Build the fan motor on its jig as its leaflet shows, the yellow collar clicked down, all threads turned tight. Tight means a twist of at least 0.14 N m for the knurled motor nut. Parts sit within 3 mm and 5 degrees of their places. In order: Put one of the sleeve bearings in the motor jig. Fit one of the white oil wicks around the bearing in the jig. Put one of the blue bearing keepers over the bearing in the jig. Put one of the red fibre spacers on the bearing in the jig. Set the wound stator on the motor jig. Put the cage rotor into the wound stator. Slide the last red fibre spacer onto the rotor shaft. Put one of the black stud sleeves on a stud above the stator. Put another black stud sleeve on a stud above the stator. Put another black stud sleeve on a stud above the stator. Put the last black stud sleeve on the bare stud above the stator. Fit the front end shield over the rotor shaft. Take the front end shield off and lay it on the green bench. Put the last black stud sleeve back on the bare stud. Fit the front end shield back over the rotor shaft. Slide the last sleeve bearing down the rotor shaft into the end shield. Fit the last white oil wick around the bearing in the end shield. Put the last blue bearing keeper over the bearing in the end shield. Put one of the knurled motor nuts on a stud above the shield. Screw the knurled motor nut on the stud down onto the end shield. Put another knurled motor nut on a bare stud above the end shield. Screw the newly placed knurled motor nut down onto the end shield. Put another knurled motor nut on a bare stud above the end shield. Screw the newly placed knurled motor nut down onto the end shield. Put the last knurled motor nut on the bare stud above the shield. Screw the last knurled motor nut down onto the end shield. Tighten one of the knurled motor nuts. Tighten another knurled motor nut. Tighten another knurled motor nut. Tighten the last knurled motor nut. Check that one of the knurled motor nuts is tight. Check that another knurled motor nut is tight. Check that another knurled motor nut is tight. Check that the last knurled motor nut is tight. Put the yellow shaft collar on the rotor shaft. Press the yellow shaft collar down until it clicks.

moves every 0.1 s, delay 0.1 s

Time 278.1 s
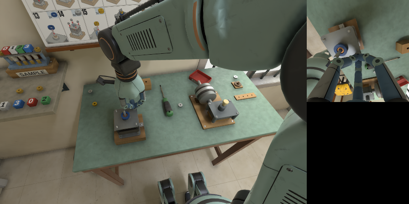C554 R485607327499600501576500565000t500494646i507504646m495505646e542511270

R500507500500561500500
R500507500500561499500
R501505500499560499500
R501503500500552500500
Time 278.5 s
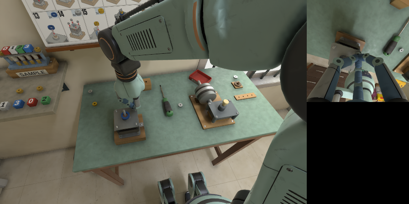C554 R486607327500600500599500483000t500494646i507504646m495505646e542511270

R501500500500512500500
R500498500500468500500
R500498500500447500500t500511495
R500499500500442500500
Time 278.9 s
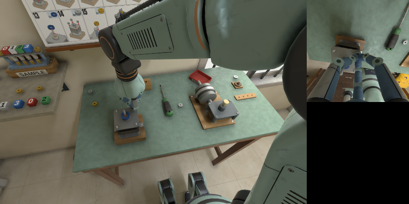C554 R486607327499600500600500507000t500494647i507504646m495504647e542511269

R500500500500440500500
R500500500500441500500
R500500500500442500500
R500500500499440500500
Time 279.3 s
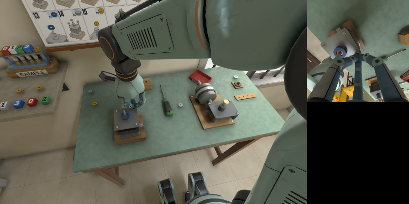C554 R486607327500600501558500581000t500495647i507504647m495505647e542511269

R500500500499441500500t500508496i491495495m509493495
R500500500500441500500t500504498i495497498m505496498
R500500500500440500500m505496497
R500500500500441500500i495497497
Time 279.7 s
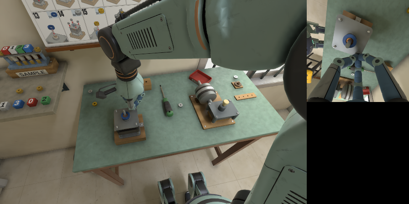C554 R486607327500600500474500597000t500494647i507504647m494505648e542511269

R500500500499441500500
R500500500499440500500m505497497
R500500500500441500500
R500500500500441500500
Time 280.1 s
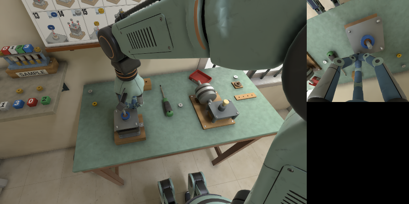C554 R486607327500600500409500542000t500494647i507505647m494505647e542511269

R500500500500440500500
R500501500499440500500t500504497
R500500500499441500500
R500500500500441500500
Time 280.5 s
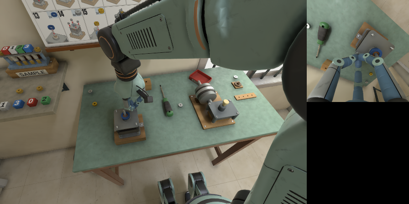C554 R486607327500600500410500456000t500494647i507504647m494505647e542511269

R500500500500442501500t500504498
R500500500500441501500
R500500500500440500500
R500500500500445500500
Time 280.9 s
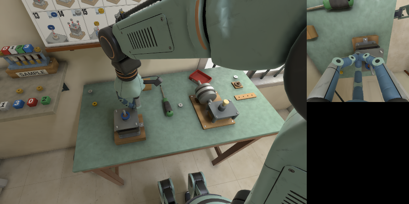C554 R486607327500600500476500403000t500493647i507504647m494505647e542511269

R500500500500465500500
R500500500500487500500
hold
hold
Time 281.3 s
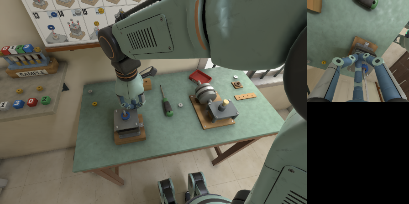C554 R486607327500600500508500400000t500493647i507504647m494505647e542511269

R500502500500476500500m504497497
R500504500500459500500
R500506500500491500500
R500507500500534500500t500506497i493497496m506496496
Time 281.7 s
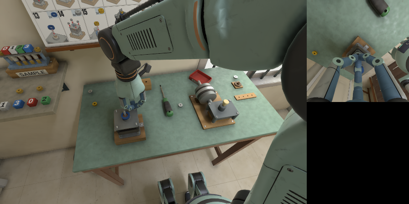C554 R486607327500600500534501406000t500494647i507504647m494505647e542511270

R500508500500555500500t500509496i489494494m511494494
R500507500500560499500t500510495i488493493m512492493
R500507499499561499500t500511495
R500507499499561500500t500510495i488493493
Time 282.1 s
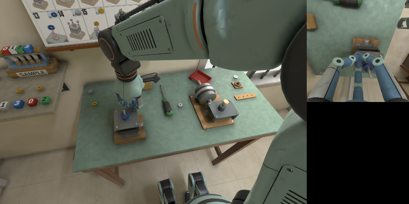C554 R485607327500600501453500412000t500494646i507504646m495505646e542511270

R501507499500560500500
R500507499500560500500m512491493
R500507499499561500500t500510495
R500507500499561500500
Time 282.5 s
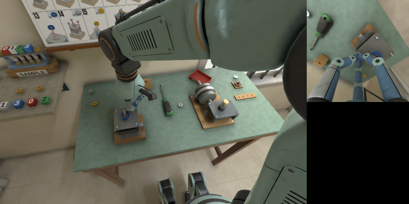C554 R486607327499600501402499480000t500495646i507504646m495505646e542511269

R500507499499560499500
R500507499499560499500
R500507499500560500500
R500507499500560500500
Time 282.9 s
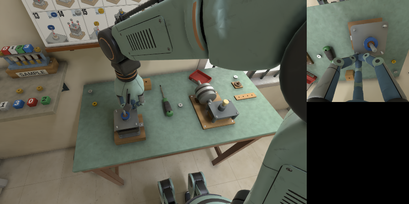C554 R486607327500600501422499563000t500495646i507504646m495505646e542511270

R500507500499561500500
R500507500499561500500
R500507500500560500500
R500507500500561500500
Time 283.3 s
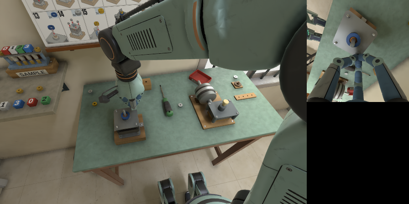C554 R486607327500600500499500600000t500495646i507504646m495505646e542511270

R500507500500560500500
R500507500500561499500
R500507500500560499500
R500507500500561500500
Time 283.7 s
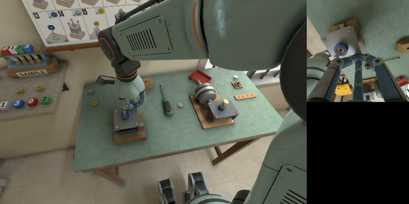C554 R486607327500600500576500565000t500495646i507504646m495505646e542511270

R501507500500560500500
R501507500500560500500
R500505500500561499500i487493493
R500503500500553499500
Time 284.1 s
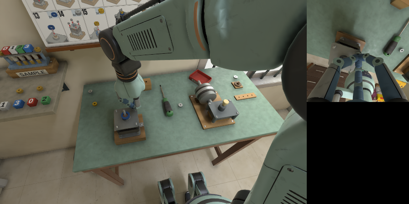C554 R486607327499600500598501483000t500495647i507504646m495505647e542511270

R501500500500512499500
R501498500500468500500
R500498500500446500500
R500499500499441500500
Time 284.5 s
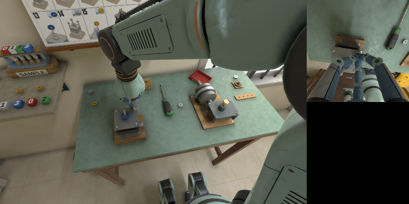C554 R486607327500600500600500507000t500494647i507504647m495504647e542511269

R500500500499440500500
R500500500500441500500
R500500500500441500500
R500500500499441500500
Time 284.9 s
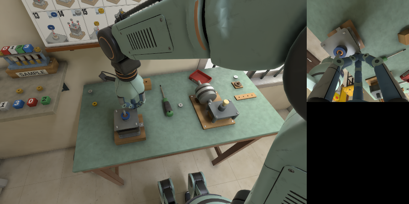C554 R486607327500600500558500581000t500494647i507504647m495504647e542511269

R500500500499441500500t500508497i491495495m509494495
R500500500500441501500t500505498i495497497m505496497
R500500500500440501500
R500500500499441500500t500505497i495497497m505496497
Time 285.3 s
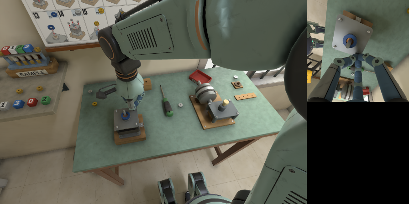C554 R486607327499600500474499597000t500494647i507504647m494505647e542511269

R500500500499441500500
R500501500500441500500t500504497i495497497
R500500500500441500500m505497497
R500500500500440500500
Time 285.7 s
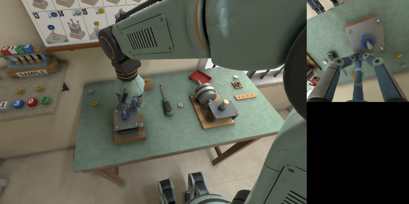C554 R486607327500600500409500541000t500493647i507504647m494505647e542511269

R500500500500441500500
R500500500500441500500i495498497
R500500500500441500500
R500500500500441500500
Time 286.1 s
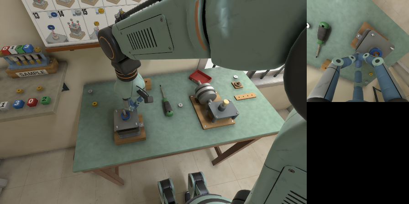C554 R486607327500600500410500456000t500493647i507504647m494505647e542511269

R500500500499441500500
R500500500499442500500
R500501500500442500500
R500500500500445500500
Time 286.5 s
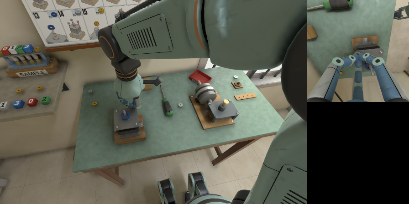C554 R486607327500600500477500403000t500494647i507504647m494505647e542511269

R500500500500465500500m504497497
hold
hold
hold
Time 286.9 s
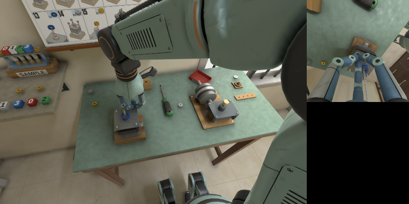C554 R486607327500600500507500400000t500494647i507504647m494505647e542511269

R500502500500476500500t500504498
R500504500500459500500
R500505500500490500500
R500507500500534500500t500506498i493496497m506496497
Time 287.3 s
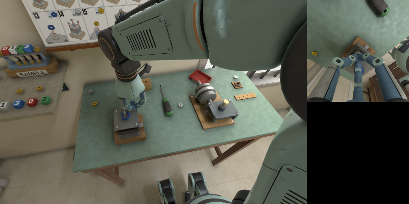C554 R486607327500600501534501406000t500494646i507504647m494505646e542511270

R500507500500555500500t500509496i489494494m510493494
R500507500500560500500t500510495i487493493m512492493
R500507499499561500500
R500507499499561500500t500510495
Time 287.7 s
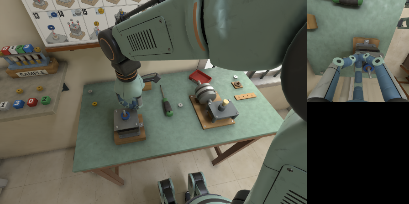C554 R486607327499600501453500412000t500495646i507504646m495505646e542511270

R500507500500560499500
R500507500500561499500m512491493
R500507500499560500500i488492493
R500507500499560500500
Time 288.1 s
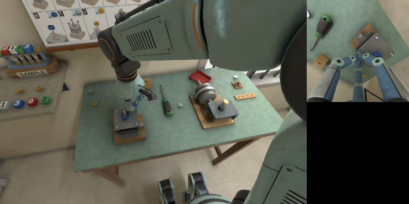C554 R486607327499600500402500480000t500495647i507504647m495505647e542511270

R500507500500560499500
R500507500500560499500
R501507500500560500500
R501507500500561500500
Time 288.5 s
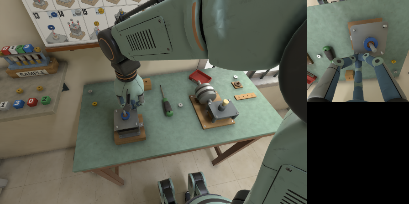C554 R486607327500600501422499562000t500495647i507504647m495505647e542511270

R500507500500561500500
R500507500500561500500
R501507500500561500500
R501507500499561500500
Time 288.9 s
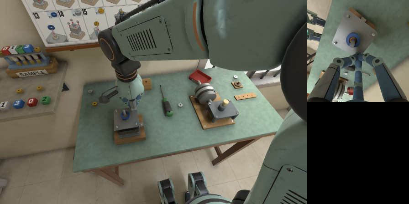C554 R486607327499600501499499600000t500495647i507504647m495505647e542511270

R500507500499561500500
R500507500500560499500
R500507499500560499500
R500507500500560499500
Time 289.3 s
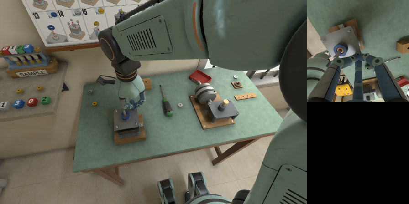C554 R485608327500600500576500565000t500495647i507504647m495505647e542511270

R501507500500560500500
R501507500500561500500
R500505500500561499500
R500503500500552499500
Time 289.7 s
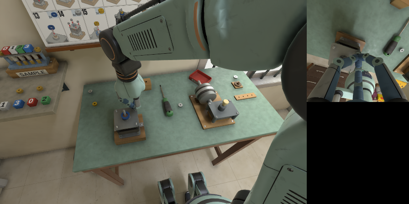C554 R486607327499600500598501482000t500494647i507504647m495505647e542511270

R500500500500512500500
R500498500499468500500
R500498500500446500500
R500499500500442500500
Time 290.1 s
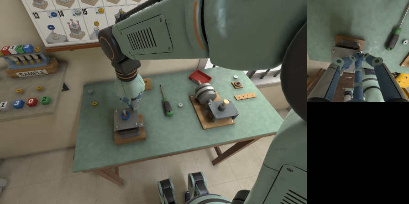C554 R486607327500600500600500507000t500494647i507504647m495504647e542511269

R501500499500441500500
R500500500500441500500
R500500500500441500500
R500500500499441500500
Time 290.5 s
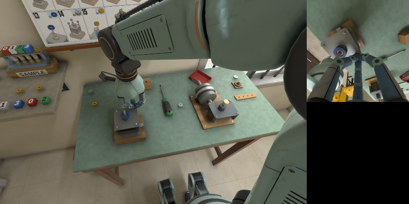C554 R486607327500600501558500582000t500494647i507504647m495504647e542511269

R500500500499441500500
R500500500500441500500t500505498i495498497m505496497
R500500500500441500500m504497497
R500500500499441500500
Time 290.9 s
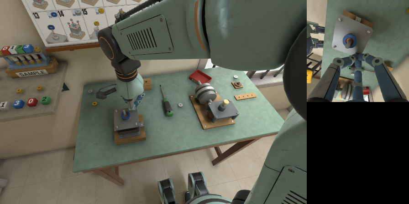C554 R486607327500600500474500597000t500494647i507504647m494505647e542511269

R500501500499441500500t500505497
R500501500500441500500
R500500500500440500500
R500500500500441500500t500504498
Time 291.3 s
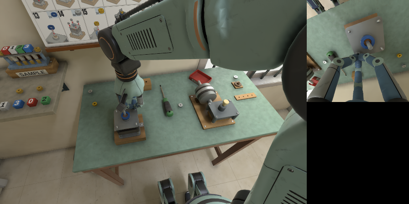C554 R486607327500600500409500541000t500494647i507505647m494505647e542511269

R500500500499441500500
R500500500499440500500
R500500500500440500500
R500500500500441501500
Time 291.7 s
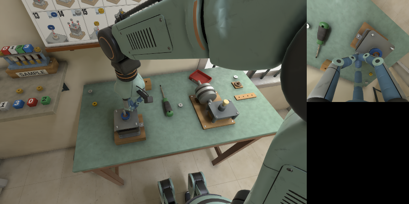C554 R486607327500600500410500456000t500494647i507504647m494505647e542511269

R500500500500441500500
R500500500500441500500
R500500500500441500500
R500500500500445500500
